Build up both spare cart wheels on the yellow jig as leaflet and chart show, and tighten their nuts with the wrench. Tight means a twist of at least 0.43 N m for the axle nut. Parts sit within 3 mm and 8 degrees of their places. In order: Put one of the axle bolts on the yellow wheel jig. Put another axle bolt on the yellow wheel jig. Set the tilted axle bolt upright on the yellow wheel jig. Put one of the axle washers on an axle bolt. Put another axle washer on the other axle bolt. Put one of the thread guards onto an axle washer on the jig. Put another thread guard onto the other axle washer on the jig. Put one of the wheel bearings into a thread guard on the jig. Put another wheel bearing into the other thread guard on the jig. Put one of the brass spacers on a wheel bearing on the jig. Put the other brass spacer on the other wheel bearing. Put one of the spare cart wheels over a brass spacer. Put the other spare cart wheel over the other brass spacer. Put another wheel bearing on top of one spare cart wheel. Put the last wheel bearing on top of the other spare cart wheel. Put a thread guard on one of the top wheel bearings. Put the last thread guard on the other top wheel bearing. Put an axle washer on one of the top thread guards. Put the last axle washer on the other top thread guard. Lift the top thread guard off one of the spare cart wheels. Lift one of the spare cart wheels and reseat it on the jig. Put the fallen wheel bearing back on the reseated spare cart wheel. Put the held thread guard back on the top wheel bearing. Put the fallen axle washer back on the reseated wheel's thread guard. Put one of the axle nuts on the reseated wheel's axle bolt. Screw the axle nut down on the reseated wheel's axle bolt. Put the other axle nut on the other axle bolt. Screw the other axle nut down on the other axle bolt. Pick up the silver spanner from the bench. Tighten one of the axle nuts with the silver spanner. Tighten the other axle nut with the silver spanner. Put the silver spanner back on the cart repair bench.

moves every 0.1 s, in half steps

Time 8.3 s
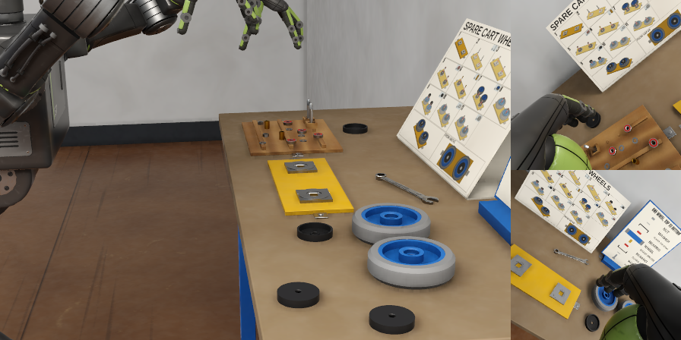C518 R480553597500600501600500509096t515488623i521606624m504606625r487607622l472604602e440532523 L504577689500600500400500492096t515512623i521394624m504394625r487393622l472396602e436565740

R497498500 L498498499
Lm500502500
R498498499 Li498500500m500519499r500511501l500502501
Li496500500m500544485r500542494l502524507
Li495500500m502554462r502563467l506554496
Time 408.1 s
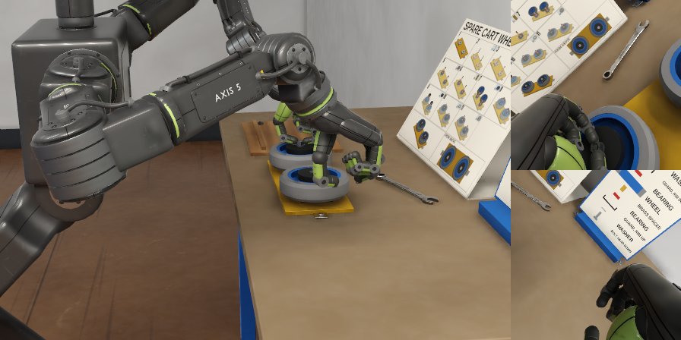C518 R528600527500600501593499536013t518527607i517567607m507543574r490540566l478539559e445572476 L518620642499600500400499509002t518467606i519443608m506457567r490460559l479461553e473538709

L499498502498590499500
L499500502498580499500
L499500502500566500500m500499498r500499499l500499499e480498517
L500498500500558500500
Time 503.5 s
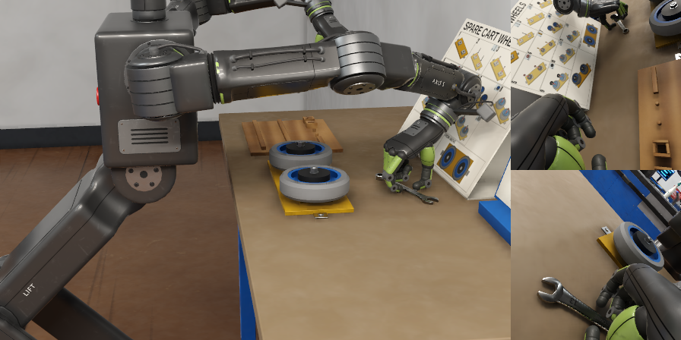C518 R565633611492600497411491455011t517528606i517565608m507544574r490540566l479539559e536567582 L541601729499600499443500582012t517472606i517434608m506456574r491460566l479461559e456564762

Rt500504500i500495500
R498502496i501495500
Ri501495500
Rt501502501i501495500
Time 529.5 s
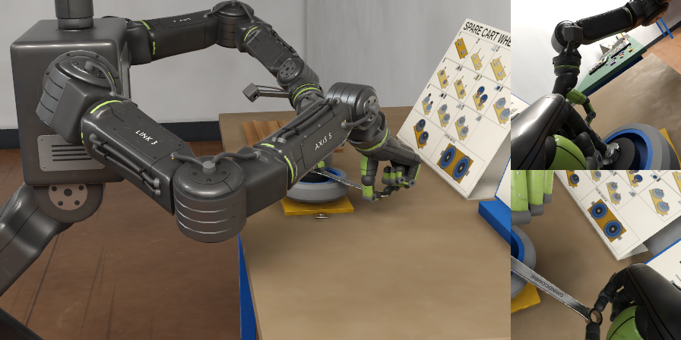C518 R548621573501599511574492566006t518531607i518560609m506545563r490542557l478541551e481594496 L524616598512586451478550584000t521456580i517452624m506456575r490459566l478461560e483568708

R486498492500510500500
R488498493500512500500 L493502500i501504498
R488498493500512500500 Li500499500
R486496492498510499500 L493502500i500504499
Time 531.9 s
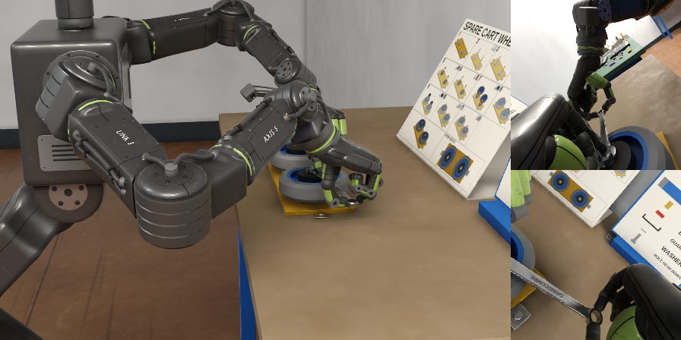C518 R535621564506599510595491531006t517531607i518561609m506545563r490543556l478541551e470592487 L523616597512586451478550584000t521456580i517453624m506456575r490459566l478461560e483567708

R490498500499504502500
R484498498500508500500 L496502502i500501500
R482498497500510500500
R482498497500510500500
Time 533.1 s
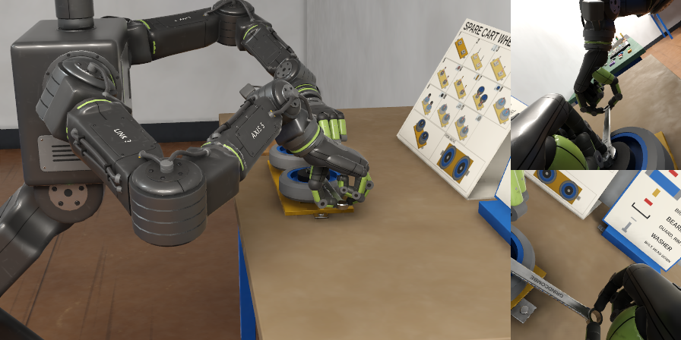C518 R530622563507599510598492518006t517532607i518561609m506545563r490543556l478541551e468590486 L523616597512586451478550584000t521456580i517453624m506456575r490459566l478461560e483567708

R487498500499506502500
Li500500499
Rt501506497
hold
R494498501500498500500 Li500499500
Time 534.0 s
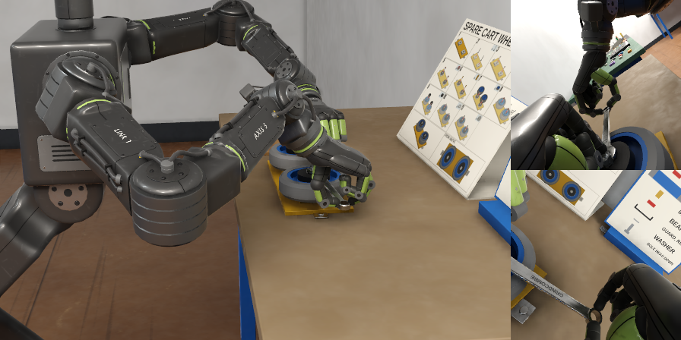C518 R532622563506599510597492523006t518532606i519561609m506545563r490543556l478541551e469591486 L523616597512586451478550584000t521456580i517453624m506456575r490459566l478461560e483567708

R520498510498482499500t500508496 L500504503i499496501
R521498508501484498500
R515502506504488501500 Li499495501
R508508506508492503500 Li499495501
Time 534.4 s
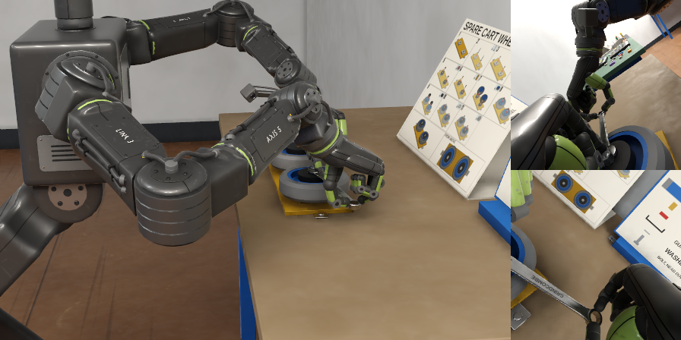C518 R536622565504599511594492534006t518532607i518561609m506545563r490543556l478541551e470591487 L523616597512587451478550584000t521456580i517452625m506456575r490459566l478461560e483568708

R502510504510496503500 Li499495501
R499510502510500503500 Li499495501
R499506502 Li499495501
Li499495501
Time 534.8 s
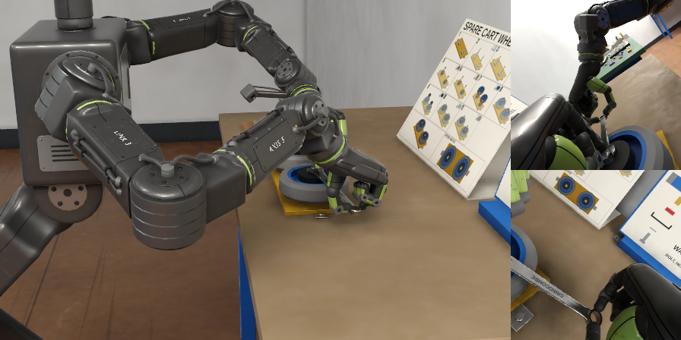C518 R537624565501598518593492535006t517532607i518561609m506545563r490543556l478541551e469592487 L523616597512587451478550584000t521456580i517451625m506456575r490459566l478461560e483568708

R498498503501500498500 Li499495501
Li499495501
Li499495501
Rt500506497i502491495 Li499495501
Rt500502499i501497498 Li499495501
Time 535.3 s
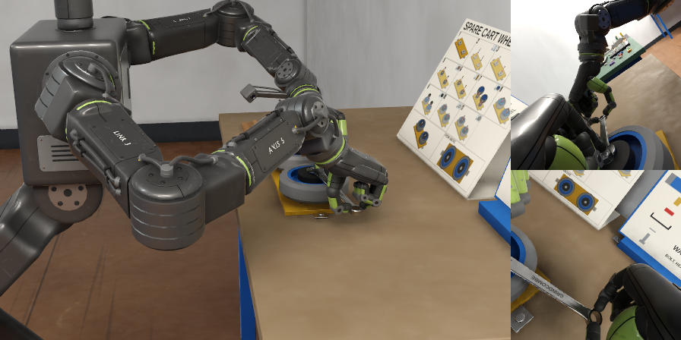C518 R537624565502598518593492535006t517532607i518561609m506545563r490543556l478541551e468592486 L523616597512587451478550584000t521456580i517450625m506456575r490459566l478461560e483568708

Rt500499500i500501500
Rt500496500i499503500
Rt500494500i499505500
Rt500492500i499509499m500499505r500500503l500499501
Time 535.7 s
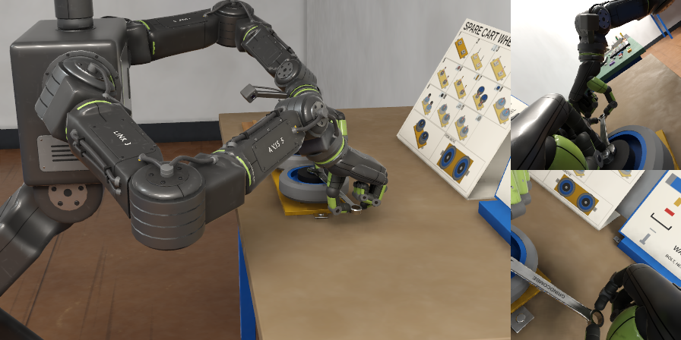C518 R537624566502598518593492535011t517528607i517564609m506545563r490543556l478541551e468592486 L523616597512587451478550584000t521456580i517449625m506456575r490459566l478461560e483568708

Rt500497500i500506499m500498507r500499504l501498505
Ri500503499m500498507r500498507l500499504
Rm500500506l500499503
Rm500501504r500501503l500500502
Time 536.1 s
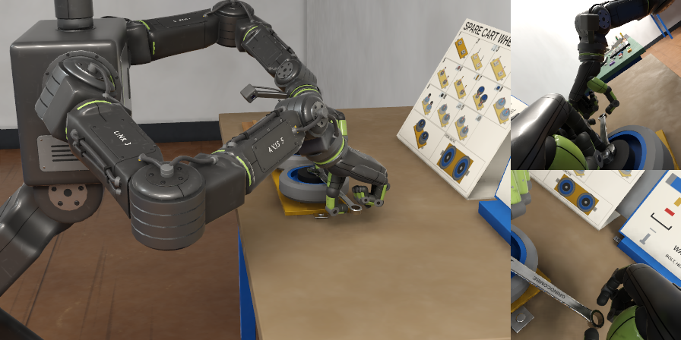C518 R537624565502598518593492535016t517525607i517569608m506542571r490540563l478540556e468592486 L523616597512587451478550584000t521456580i517449625m506456575r490459566l478461560e483568708

Rm500501503r500500502
R496496505501500496500r500500502l501500502
R492492511503502490500 Li499497500
R490490517504502488500r500499501l500500502
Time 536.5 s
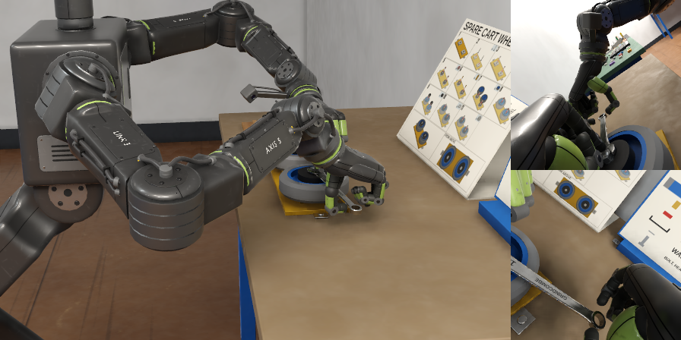C518 R536624566506598519593488534017t517525607i517569608m506543574r490541565l479539558e468592486 L523616597512587451478550584000t521456580i517449625m506456575r490459566l478461560e483568708

R489490522504502488500
R484488538503502492500l500500501
R479488554
R477488560
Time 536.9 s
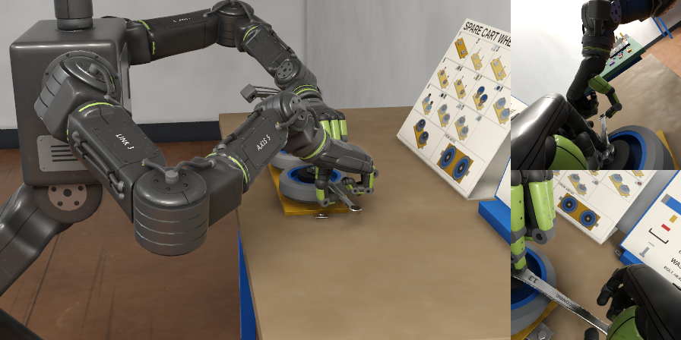C518 R533622574511597521593482533016t517525607i517569608m506543574r490540566l478539559e470595488 L523616597512587451478550584000t521456580i517449625m506456575r490459566l478461560e483568708

R478488559
R482494547
R486500532
R491502516
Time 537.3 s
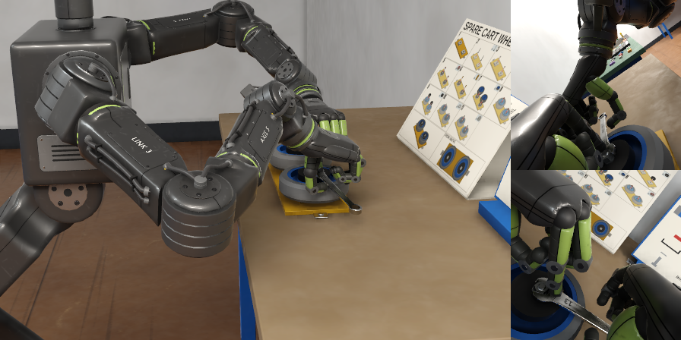C518 R529621584511597521593482533016t517525607i517569608m506543574r490540566l478539559e477598495 L523616597512587451478550584000t521456580i517449625m506456575r490459566l478461560e483568708

hold
Li499498500
hold
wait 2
Rt500505500i500495500
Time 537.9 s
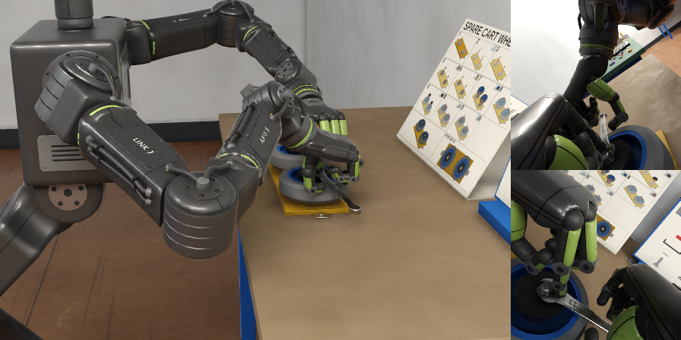C518 R529621585511597521593482533016t517525607i517569608m506543574r490540566l478539559e477599495 L523616597512587451478550584000t521456580i517449625m506456575r490459566l478461560e483568708

hold
Ri500495500
Ri501495500
Rt500501500i501495500
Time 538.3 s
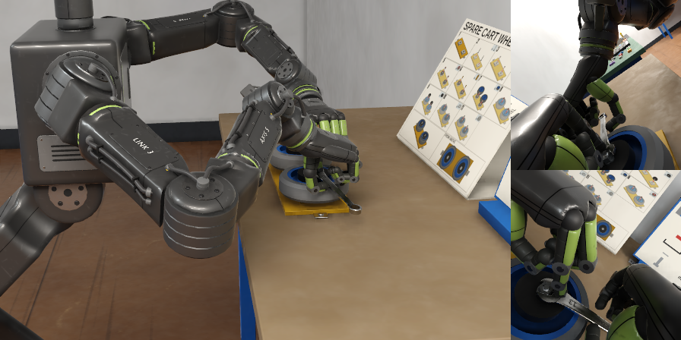C518 R529621585511597521593482533008t517530607i518562608m506543574r490540566l478539559e477599495 L523616597512587451478550584000t521456580i517449625m506456575r490459566l478461560e483568708

Rt500502500i500495500 Li500498500
Rt500503500i500495500
Rt500504500i500495500
Ri501495500
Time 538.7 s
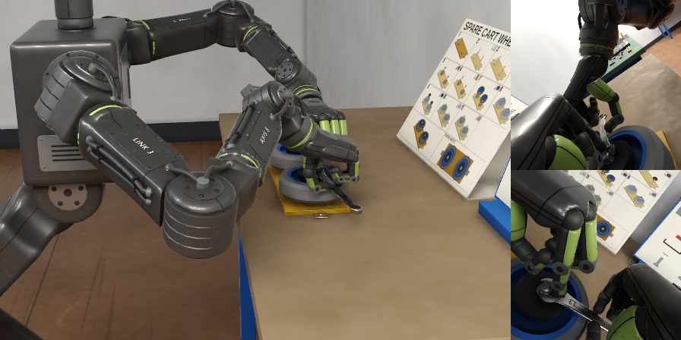C518 R529621585511597521593482533002t517533607i518557609m506543574r490540566l478539559e477599495 L523616597512587451478550584000t521456580i517450625m506456575r490459566l478461560e483568708

Rt500500499i500499499
Rt501501498i501497498m500500499r500500499
Rt501503498i501496497m500500497r500500497l501500497
Li499497500
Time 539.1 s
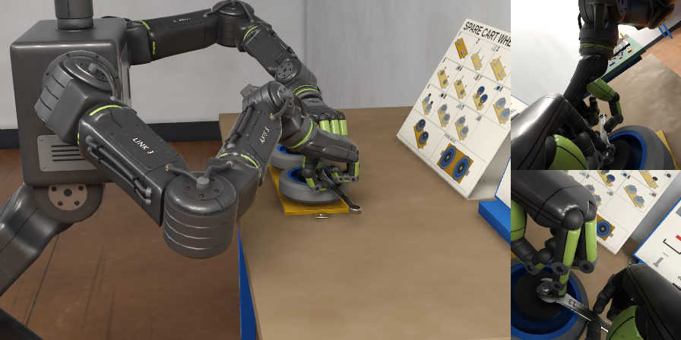C518 R529621585511597521593482533002t518533606i519557608m506543572r490540564l479539558e477598495 L523616597512587451478550584000t521456580i517450625m506456575r490459566l478461560e483568708

Rt500503499i501495498m500500497r500500497 Li499497500
Rm500500497r500500497l500500498 Li499497500
Rm500500497l500500498
Ri500495497m500500497r500500497l500501498
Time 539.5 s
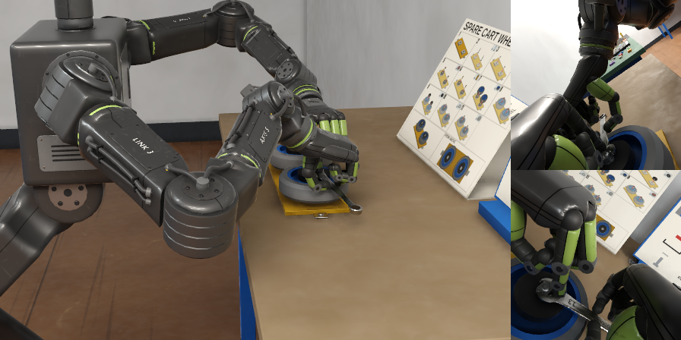C518 R529621585511597521593482533002t518534606i519557609m506544568r490540561l479540555e477598495 L523616597512587451478550584000t521456580i517450625m506456575r490459566l478461560e483568708

L498492503
Rm500500497r500501498l500501498 L496476505
R499496502498500499500 L488472516
R499494502495500496500 L475484534i500499500
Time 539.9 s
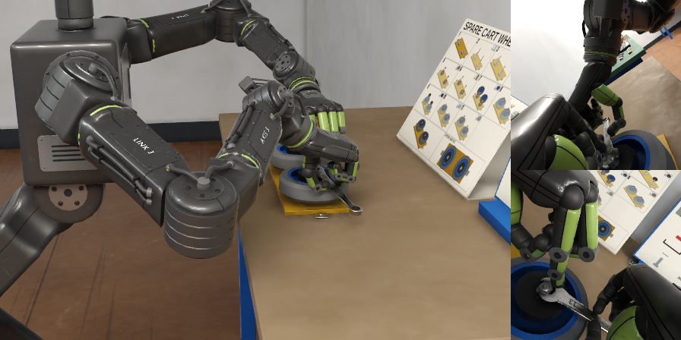C518 R529621585511597521593482533002t518534606i518557609m506544565r490540558l478541553e478598495 L521612600512587452478550584000t521456580i517451625m506456575r490459566l478461560e482565709

R499490502492500497500m500501499r500501499 L467496547i500501500
R499490502492500497500 L463500552e459504547
R500490500492500497500 L469508544e466506535
R498490499492500497500 L478522529
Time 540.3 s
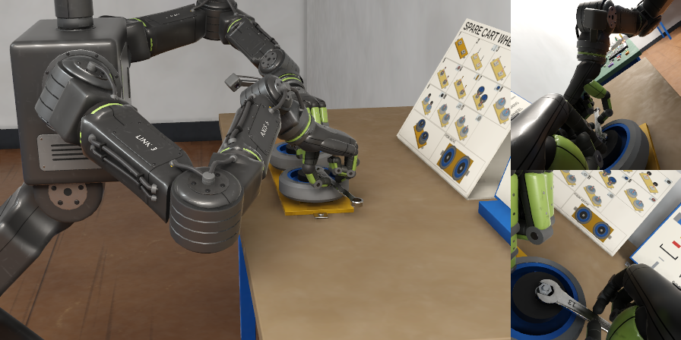C518 R529620584514598515592482534002t518533607i518557609m506544564r490541558l478541553e479598497 L515614610512587451478550584000t521456580i517452625m506456575r490459566l478461560e474565718

R498490499492502497500 L486528515
R500488500492502497500 L495520506
R498492499 L499512502
R500494497 L497504500
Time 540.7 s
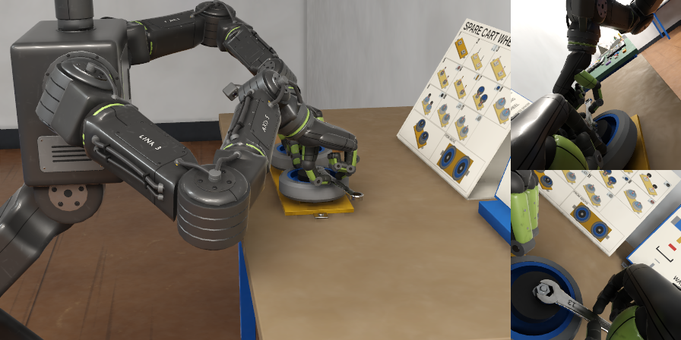C518 R530618584515598511592482534002t518533607i518557609m506544564r490541558l478541553e481597498 L514618611512587451478550584000t521456580i517452625m506456575r490459566l478461560e472569720

R502496494
R504496491
R506498489
R507498490
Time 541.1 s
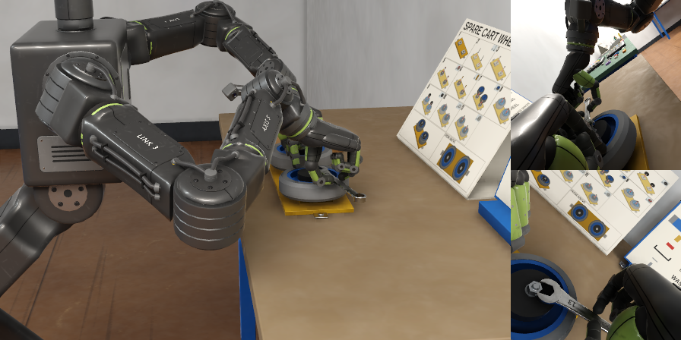C518 R531618582515598511592482534002t518533607i518557609m506544564r490541558l478541553e480596497 L514618611512587451478550584000t521456580i517452625m506456575r490459566l478461560e472569720

R507498490e495490494
R506498489
R503496492
R500498497 Li500501500
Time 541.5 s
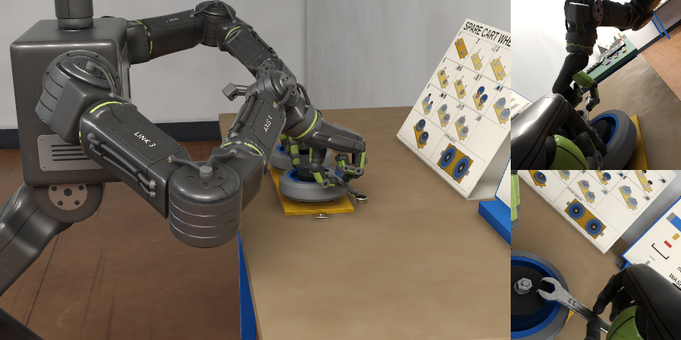C518 R532618580515598511592482534002t518533607i518557609m506544564r490541558l478541553e479595495 L514618611512587451478550584000t521456580i517452625m506456575r490459566l478461560e472569720

hold
hold
R498492499500496497500 L500482500
R500486497501494496500 L504466501i500499500
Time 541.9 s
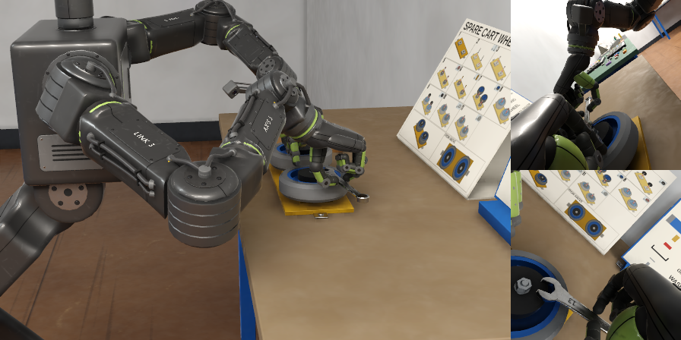C518 R533617580516598511591481536002t518533607i518557609m506544564r490541558l478541553e479595495 L514616611512587451478550584000t521456580i517454624m506456575r490459566l478461560e472569720

R500482497501494496500i501494496r499501499 L516456502
R500484500501494496500 L526456502
R500490500 L529460502
L526466502i500498501
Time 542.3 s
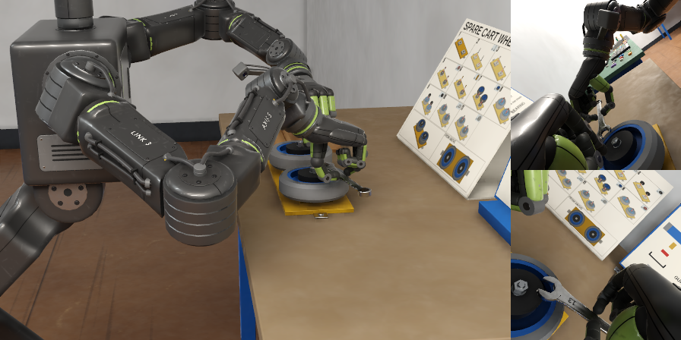C518 R533615580518598512590479539002t518533607i518557608m506544564r490542557l478541552e478594494 L520607611512587452478550584000t521456580i518454624m506456575r490459566l478461560e473566719

L514478501
hold
hold
hold
R500472507500498500500 L497498528
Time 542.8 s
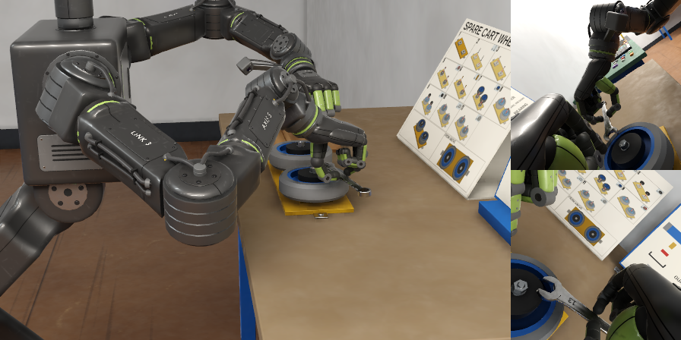C518 R533615580518598512590479539002t518533607i518557608m506544564r490542557l478541552e478594494 L521606611512587452478550584000t521456580i518452625m506456575r490459566l478461560e473565719

R501450518500494500500 L495498556e466518532
R502456544500486500500 L492498577e450520543
R505474569500478500500 L491498588e441520545
R508488579500472500500 L492500594
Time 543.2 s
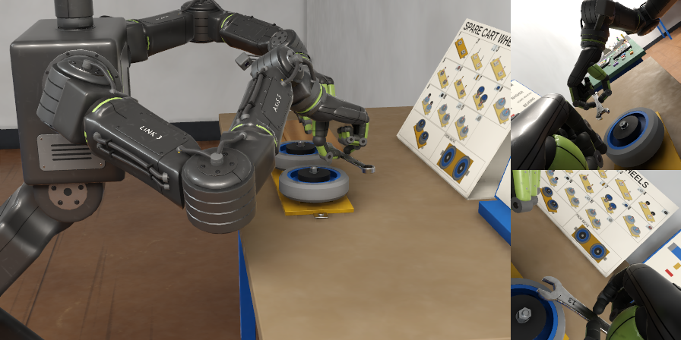C518 R534607589516598514585479548002t518533607i518557608m506544564r490542557l478541552e485592500 L520606627512587451478550584000t521456580i518452625m506456575r490459566l478461560e463569728

R510494580500472500500 L490498593
R508498579500472500500 L491498591
R508498579501472498500 L492498587
R508498579501474498500t498503499 L493498570e461502518
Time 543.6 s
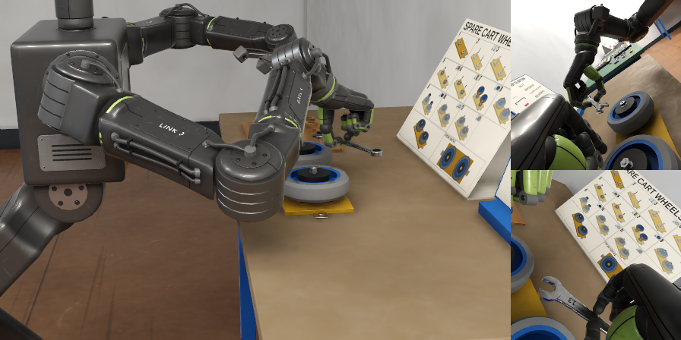C518 R536607606513598517573479565002t518533607i518557608m506544564r490542557l478541552e494593513 L519606647512586451478550584000t521456580i518452625m506456575r490459566l478461560e450574735

R508498579501474498500 L494498551e476498512
R508496579501472498500 L496500525e491500506
R508504576500472500500 L498500506e499502502
R508520566500478500500 Le503500500
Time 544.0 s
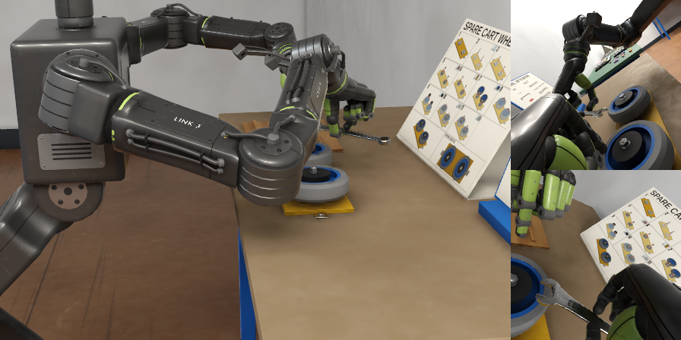C518 R538607624509598519558479579003t517533608i519556608m506544564r490542557l478541552e501593527 L518606654512586451478550584000t521456580i518452625m506456575r490459566l478461560e446573736

R506538552501482498500
R501544528
R498536506
R498520496
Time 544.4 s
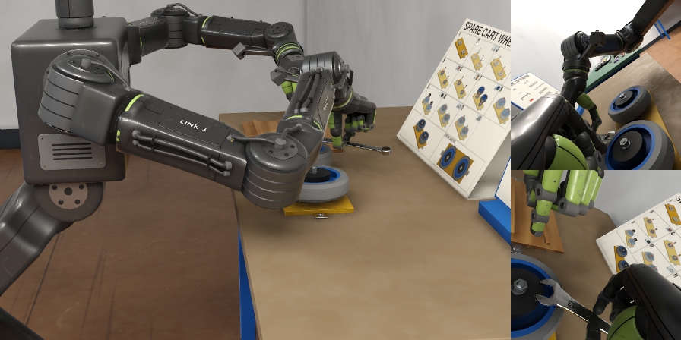C518 R539616632508598520551479583003t517533608i519556608m506544564r490542557l478541552e501597532 L518606654512587451478550584000t521456580i518452625m506456575r490459566l478461560e446573736

hold
hold
hold
hold
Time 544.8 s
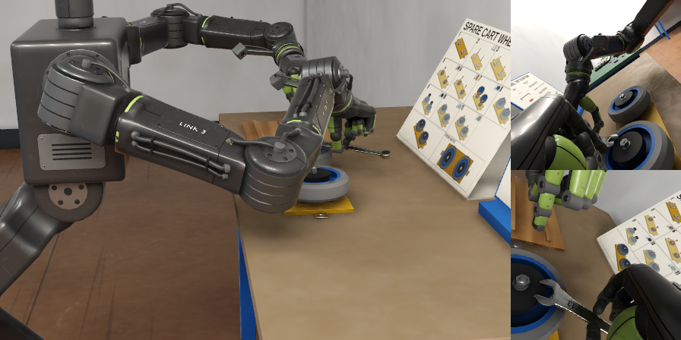C518 R539617632508598520551479583003t517533608i519556608m506544564r490542557l478541552e501598532 L518606654512587451478550584000t521456580i518452625m506456575r490459566l478461560e446573736

hold
R499496494 L498498496
hold
hold
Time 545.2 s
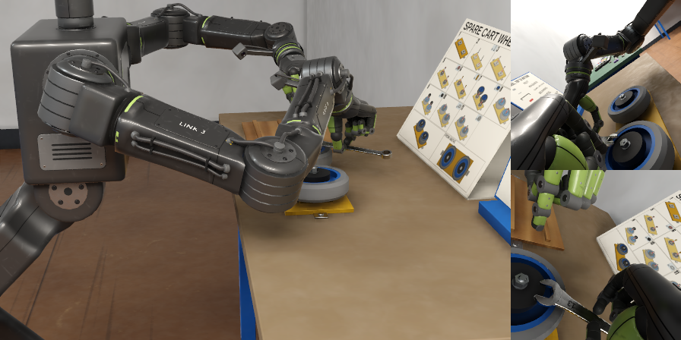C518 R539617631508598520551479583003t517533608i519556608m506544564r490542557l478541552e501598532 L518606654512587451478550584000t521456580i518452625m506456575r490459566l478461560e446573736

hold
R497498500495500504500
R496498502490500507500t500504497i501495498
R496498502488502509500
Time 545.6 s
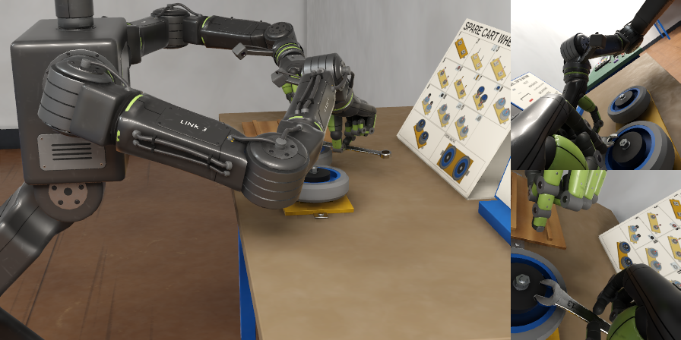C518 R539617632506599516552483584003t517533608i519556608m506544564r490542557l478541552e502596534 L518606654512587451478550584000t521456580i518452625m506456575r490459566l478461560e446573736

R496498502488502509500
R496498502488502509500
R497498500487502508500
R496498502487502508500
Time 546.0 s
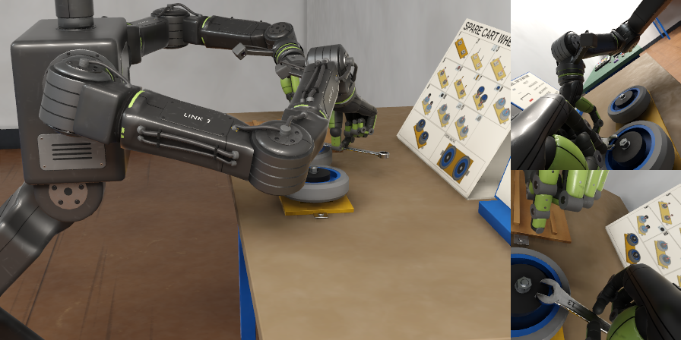C518 R538617632499600507554495584002t517533607i519556609m506544564r490542557l478541552e504593538 L518606654512587451478550584000t521456580i518452625m506456575r490459566l478461560e446573736

R496498502490502507500
R497498500494502505500
hold
hold
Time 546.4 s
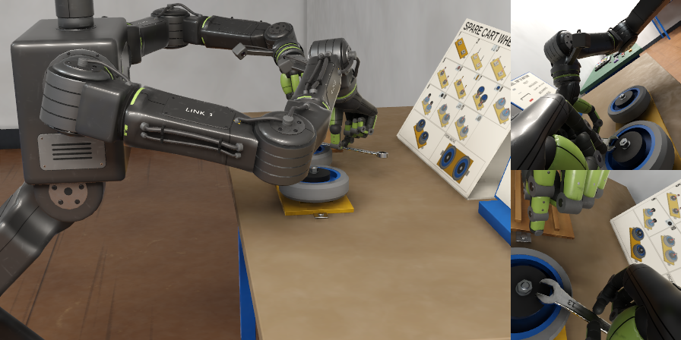C518 R538617633495600501555502583002t517533607i519556609m506544564r490542557l478541552e505591541 L518606654512587451478550584000t521456580i518452625m506456575r490459566l478461560e446573736

R500498497505500496500
R500498497509498494500
R498496496511498496500
R498496496509500494500
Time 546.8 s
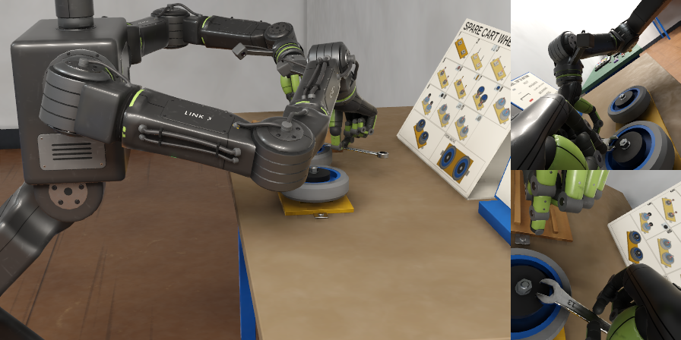C518 R538617632498600506554496584002t517533607i519556609m506544564r490542557l478541552e504593539 L518606654512587451478550584000t521456580i518452625m506456575r490459566l478461560e446573736

R498498499509500494500
R498498499509498494500
hold
R500498497503500500500
